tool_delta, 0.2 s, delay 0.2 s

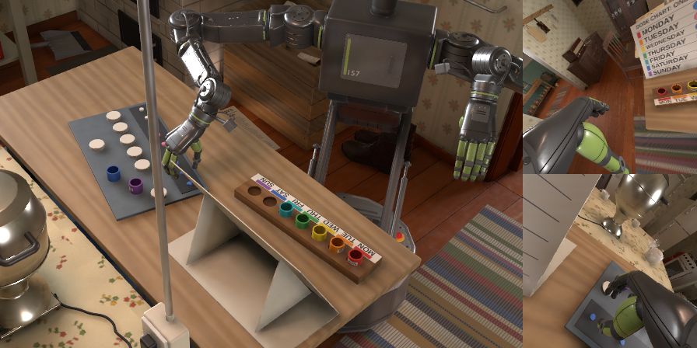R -155 1186 1332, 0 100 1, -83 0 -56, 44, tips 15 17 124, 24 76 125, 6 77 125, -10 40 66, -21 39 60. L 493 977 1163, 0 100 0, 26 0 96, 96, tips 15 12 123, 21 -106 124, 4 -106 125, -13 -107 122, -28 -104 102. Base. Camera 1262, 3 67 74, 100 -4 0

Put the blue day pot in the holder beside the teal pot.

R433570500500500508500t500500500i500500500m500500500r500500500l500500499 L500500500 B500500500
